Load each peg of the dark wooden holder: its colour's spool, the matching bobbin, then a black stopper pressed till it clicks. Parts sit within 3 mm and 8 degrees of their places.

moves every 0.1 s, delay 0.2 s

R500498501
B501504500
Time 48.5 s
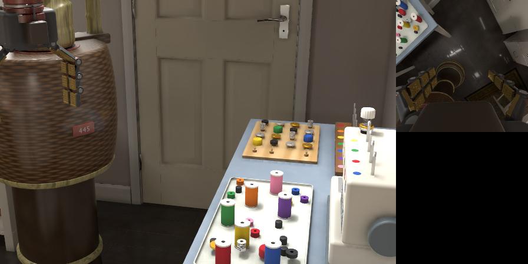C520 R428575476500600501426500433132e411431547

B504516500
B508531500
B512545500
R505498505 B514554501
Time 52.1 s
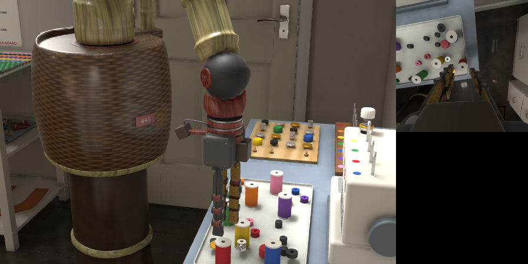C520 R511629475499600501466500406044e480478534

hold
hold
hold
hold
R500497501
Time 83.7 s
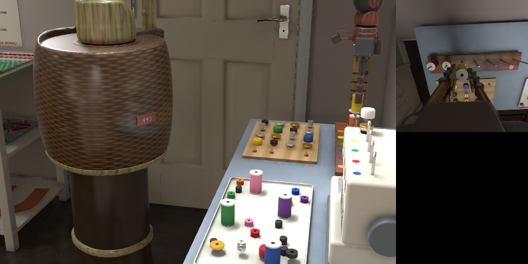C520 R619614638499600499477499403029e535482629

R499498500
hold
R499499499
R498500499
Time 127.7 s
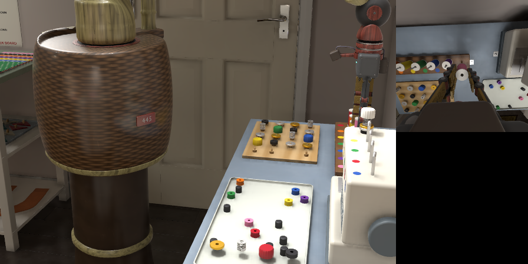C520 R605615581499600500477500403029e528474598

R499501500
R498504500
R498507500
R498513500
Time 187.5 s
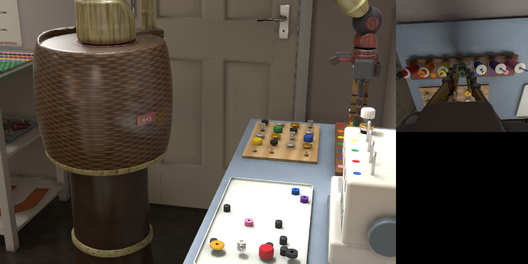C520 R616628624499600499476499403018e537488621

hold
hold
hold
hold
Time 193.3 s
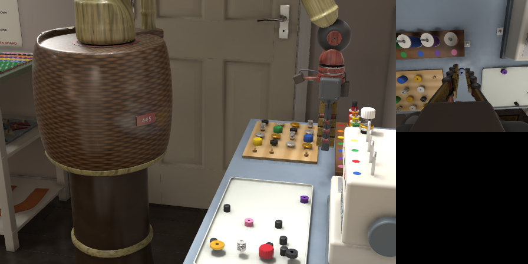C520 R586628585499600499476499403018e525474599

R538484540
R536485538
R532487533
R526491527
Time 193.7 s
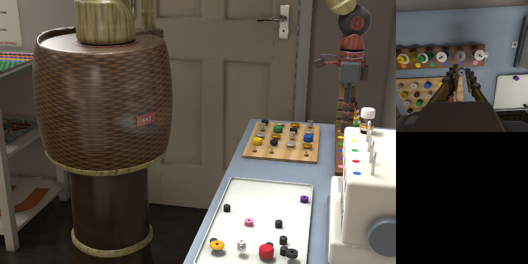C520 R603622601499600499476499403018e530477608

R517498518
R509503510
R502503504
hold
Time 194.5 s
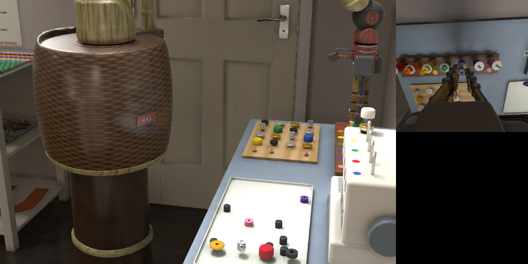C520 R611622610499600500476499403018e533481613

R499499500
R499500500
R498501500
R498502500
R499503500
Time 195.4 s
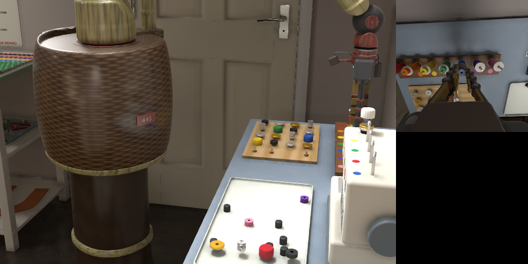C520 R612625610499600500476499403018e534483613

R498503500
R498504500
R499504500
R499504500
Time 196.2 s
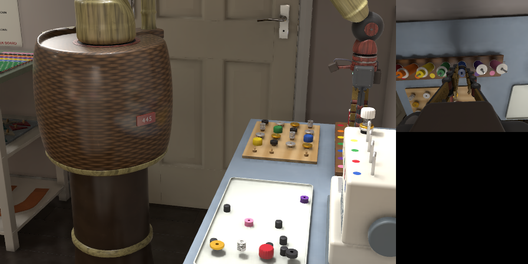C520 R611629609499600500476499403018e535487613

hold
hold
hold
hold
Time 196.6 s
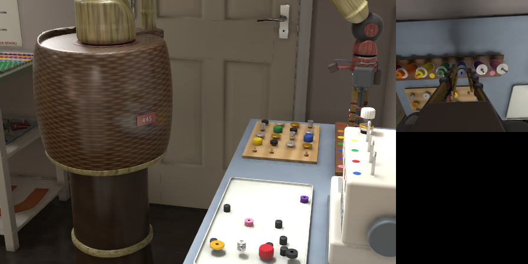C520 R611629609499600500476499403029e535487613

hold
R499488500
R498477499
R495465494500498499500
R487464487500497500500
R477477476500496500500
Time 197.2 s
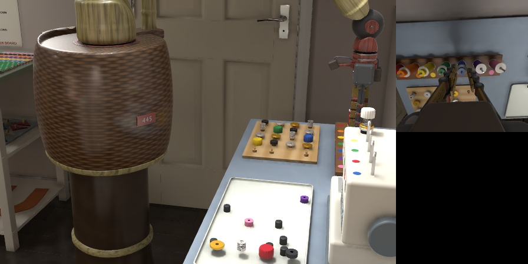C520 R611624609499600500477499403029e533481613

R467495466500495501500
R461509461500495501500
R461512462500495500500
R460513465500495500500
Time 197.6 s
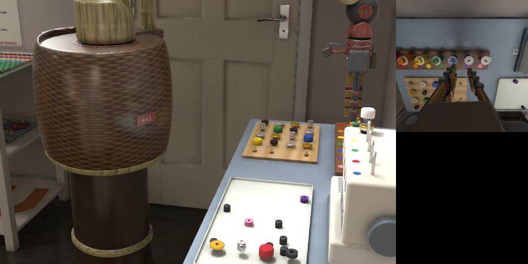C520 R601618599499600500483500401029e527473606

R459513466499495500500
R459513465499495500500
R460513464499495500500
R461514462500495501500
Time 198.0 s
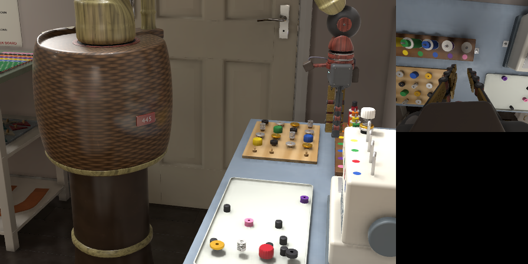C520 R586624584500600500490500401029e522470597

R463514460500495501500
R466514458499495500500
R470513457499495500500
R475513455499495500500
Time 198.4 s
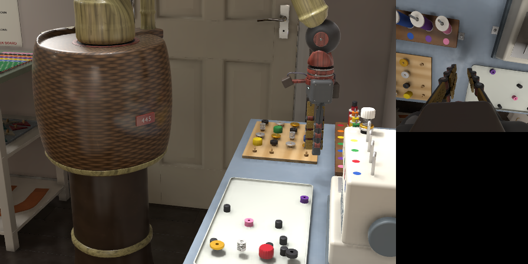C520 R570630568499600500497500400029e518471585

R482513454499495500500
R490513459499495500500
R497513467499495500500
R500512480
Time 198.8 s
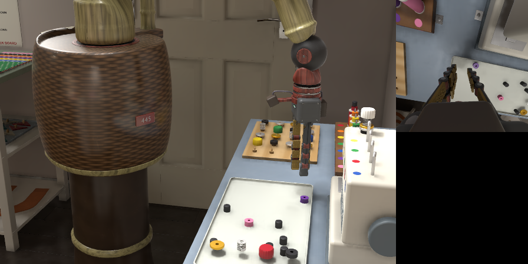C520 R562636550500600500504500400029e515477573

R500510490
R499505497
R498500499500500500500
hold
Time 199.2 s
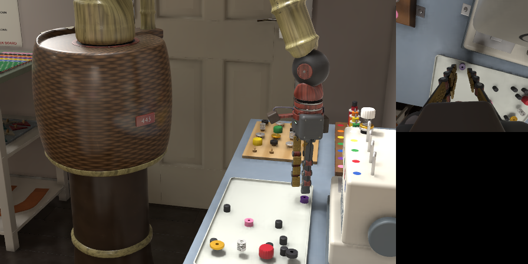C520 R562642542499600500508500400029e516481570

R499498500
R499500500
R499506500
R499512500
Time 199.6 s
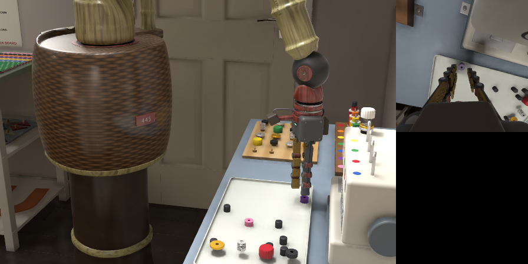C520 R562642542499600500508500400029e516482569

R498514501
R499510500500500500490
R499505500
hold
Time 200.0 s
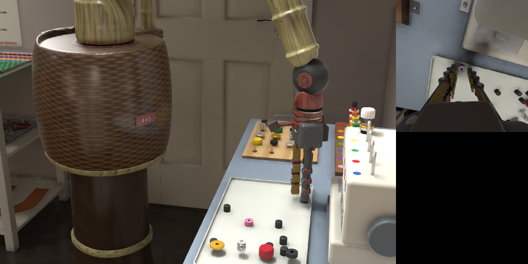C520 R562647542499600500508500400029e517486569

hold
hold
R498499501500500500493
hold
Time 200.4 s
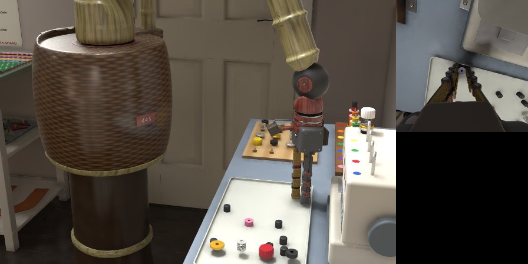C520 R562648542499600500508500400020e518487568

hold
R499498500
hold
hold
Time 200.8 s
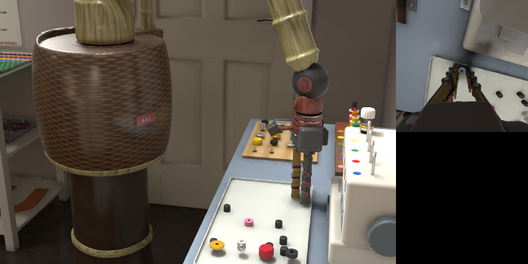C520 R562648542499600500508500400019e518487569

R498490505500501499500
R498481512500503499500
R500475526500504500500
R504475539500505500500
R513478545500506500500
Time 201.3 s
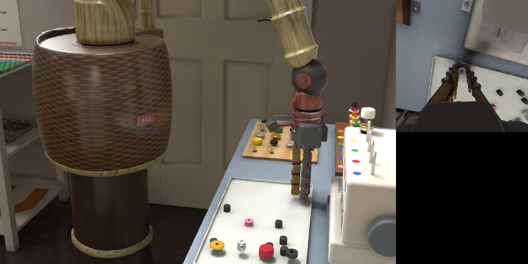C520 R561644545500600500505500400019e517481572

R523480544500506500500
R531481541501506501500
R536480537501506500500
R538481535501506500500
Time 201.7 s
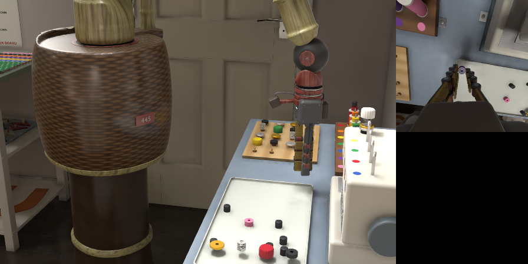C520 R568635563499600499497499400019e520475585

R539481533501506499500
R540480532501506499500
R540480532500506499500
R539481532500505500500
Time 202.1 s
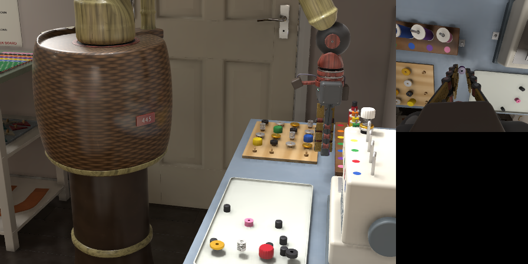C520 R584628577499600499489499401019e525474595

R538482532500505500500
R532486529501506499500
R525490524501506499500
R514497516
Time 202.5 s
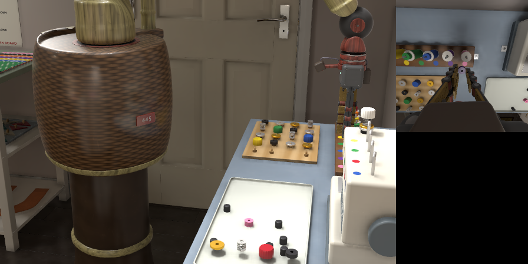C520 R601621590498600499481499402019e529476603

R506503509
R502503503
R500500501
hold
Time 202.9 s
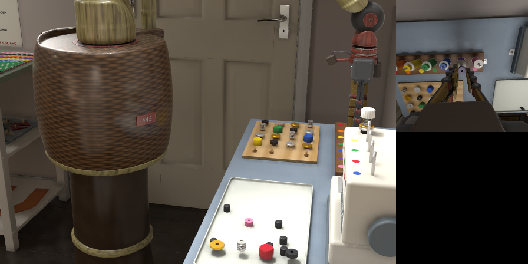C520 R607621596499600500477499403019e531479605

hold
hold
hold
R499500500
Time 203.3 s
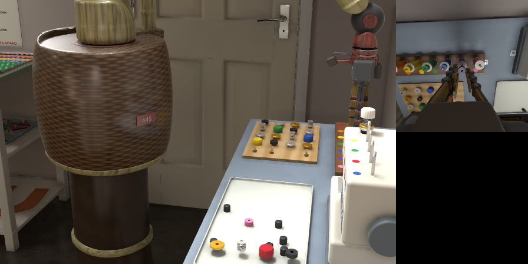C520 R607622596499600500477500403019e531479605

R499501500
R498502500
R498503500
R498503500
R499504500
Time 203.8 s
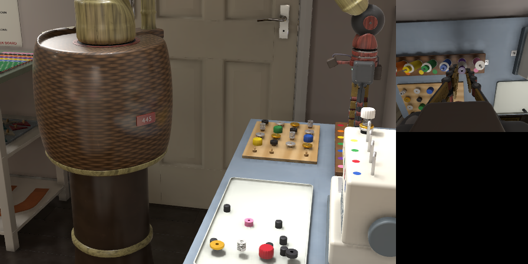C520 R607623596499600500477500403019e532480605

R499503500
R498504500
R498503500
R498504500
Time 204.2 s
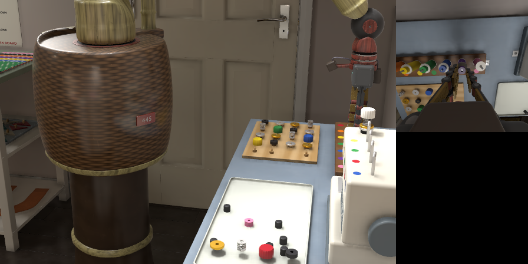C520 R607625596499600500477499403019e533482605

R499503500
R499503500
R499503500
R498503500500500500510
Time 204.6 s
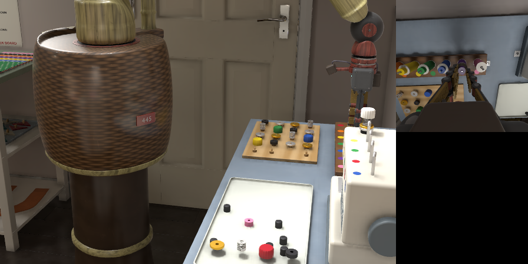C520 R607628596499600500477499403019e533484605

hold
hold
R499498500
hold
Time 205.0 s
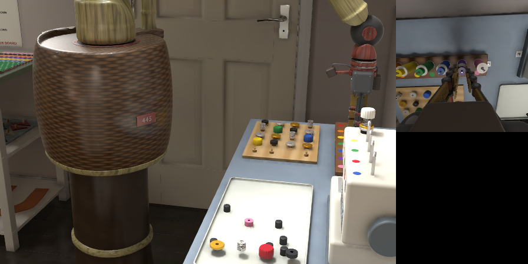C520 R607629596499600500477499403019e534484605

hold
hold
hold
R498488500
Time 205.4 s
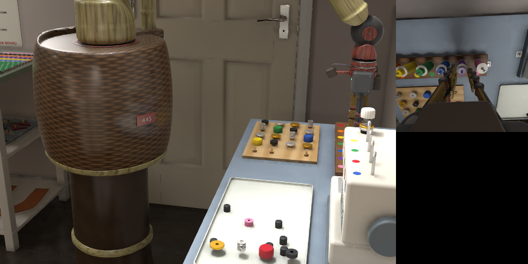C520 R607629596499600500477499403029e534485605

R496477499
R488466494500500499503
R476467487
R464478478
R457493472
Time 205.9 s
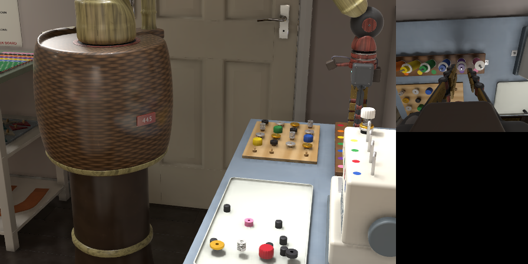C520 R604620595500600500477500403029e528474604

R454504468
R456508466
R457510465
R458510464
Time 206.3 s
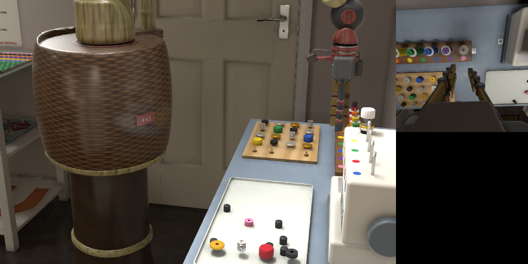C520 R587618583500600500477500403032e521467597

R459509462
R461510460
R462510459
R464510459
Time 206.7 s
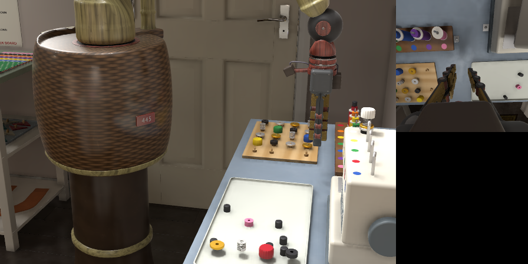C520 R571623568500600501477500403032e515466586

R464510458
R465510457
R465510457
R466511457
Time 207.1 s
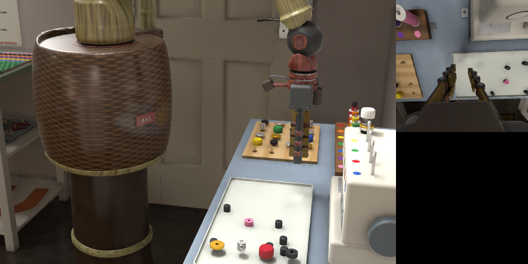C520 R557628551500600501477501403032e510468574

R466510457
R466510457
R465510458
R466511460
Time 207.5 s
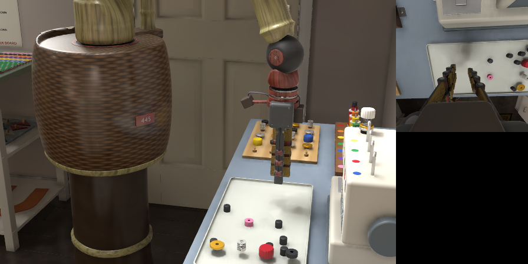C520 R543633534500600501477501403032e503471562

R470510466
R475510473
R483510484
R491510492
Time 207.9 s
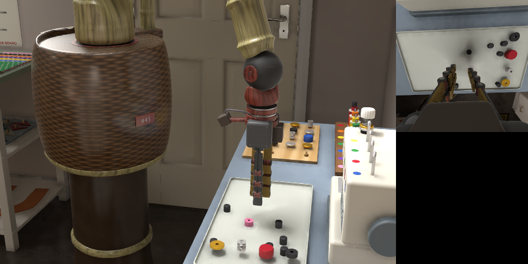C520 R530638518500600501477501403032e496476552

R496506498
hold
hold
R499498500499501500500
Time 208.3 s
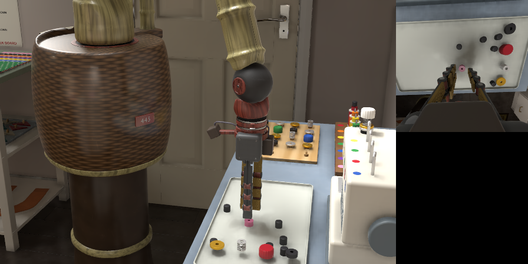C520 R527642515500600501477501403032e496478549

hold
hold
R499505501
R499512501
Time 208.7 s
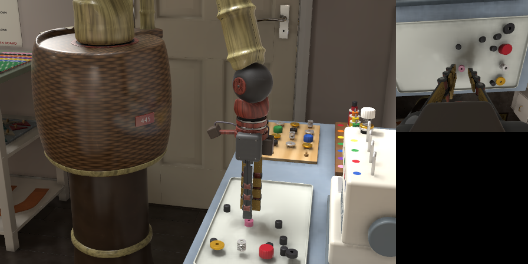C520 R527642515499600500476500403032e496478550

R499515501
R499511500500500500487
R499506500
hold
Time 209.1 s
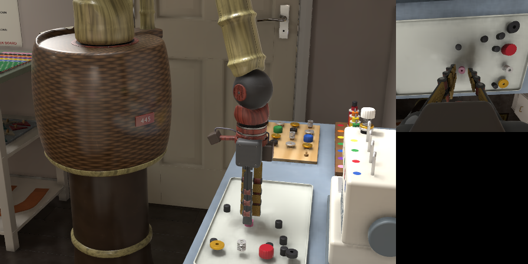C520 R527646515499600500476500403032e497483548

hold
hold
R499499500500500500487
hold
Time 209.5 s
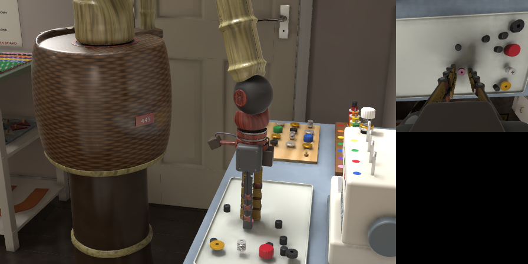C520 R527648515499600500476500403025e497483548

R499499500500500500496
hold
hold
R507496508
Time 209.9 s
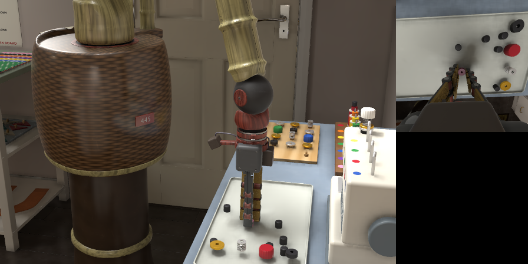C520 R527648515499600500476500403018e497483548

R515492517
R525488528
R530485537
R532483544
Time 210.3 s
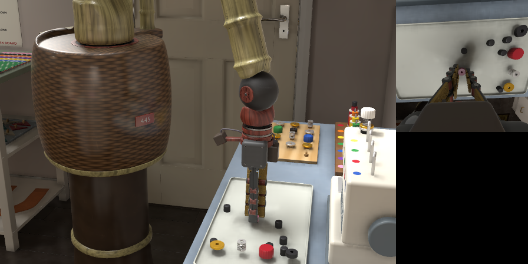C520 R533646521499600499476499403018e501481553

R531482546
R529482547
R528483547
R530483546
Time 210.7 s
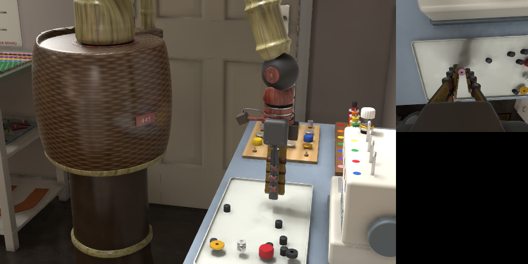C520 R546639539499600499476498403018e509476566

R532483545
R535482543
R537482540
R541482537
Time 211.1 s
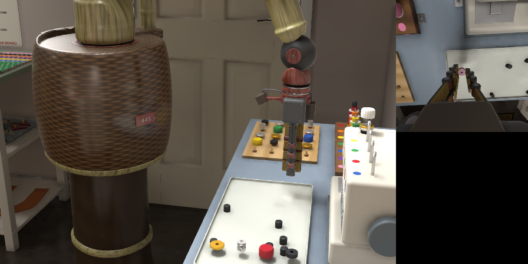C520 R559633557499600499476498403018e514471580

R543483533
R546482529501500499500
R547482526
R549482523
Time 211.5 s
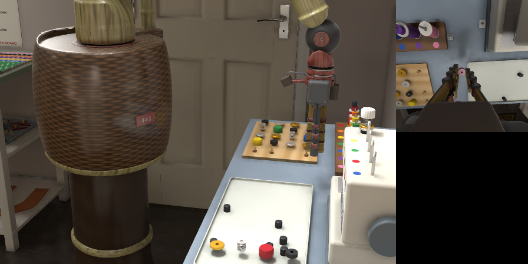C520 R577626571498600499476499403018e520471590

R549484521
R544487517
R536491512
R523498507
